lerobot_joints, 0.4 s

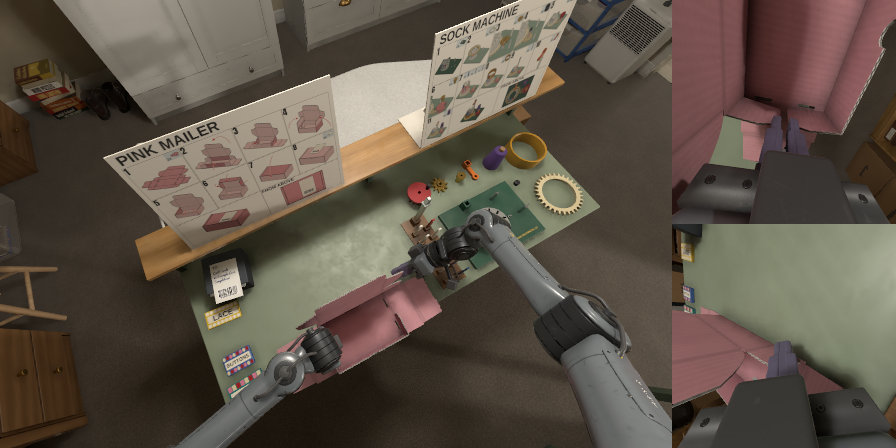R joints 36 27 -55 45 -71 6 39, 421 -177 57, -19 63 -75, 67 -48 -57, 0. L joints -12 15 -48 102 -8 -83 -5, 214 31 64, 0 0 -100, -89 -46 0, 10. Torso joints 715. Base. Head 0 68. Camera 217 0 943, 38 0 -93, 0 -100 0
{"right_j1.pos": 35.6, "right_j2.pos": 27.4, "right_j3.pos": -54.9, "right_j4.pos": 45.0, "right_j5.pos": -70.6, "right_j6.pos": 6.0, "right_j7.pos": 39.0, "right_grip.pos": 0, "left_j1.pos": -11.6, "left_j2.pos": 14.5, "left_j3.pos": -48.5, "left_j4.pos": 101.7, "left_j5.pos": -7.9, "left_j6.pos": -83.1, "left_j7.pos": -5.0, "left_grip.pos": 10, "t1.pos": 714.5, "forward.pos": 0.0, "left.pos": 0.0, "turn_left.pos": 0.0, "pan.pos": 0.0, "tilt.pos": 68.0}

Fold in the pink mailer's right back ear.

{"right_j1.pos": 21.8, "right_j2.pos": 36.8, "right_j3.pos": -48.4, "right_j4.pos": 69.0, "right_j5.pos": -62.2, "right_j6.pos": -4.3, "right_j7.pos": 49.1, "right_grip.pos": 0, "left_j1.pos": -11.5, "left_j2.pos": 14.6, "left_j3.pos": -48.7, "left_j4.pos": 100.7, "left_j5.pos": -7.9, "left_j6.pos": -82.3, "left_j7.pos": -4.9, "left_grip.pos": 13, "t1.pos": 714.1, "forward.pos": 0.0, "left.pos": 0.2, "turn_left.pos": 0.0, "pan.pos": 0.1, "tilt.pos": 68.0}
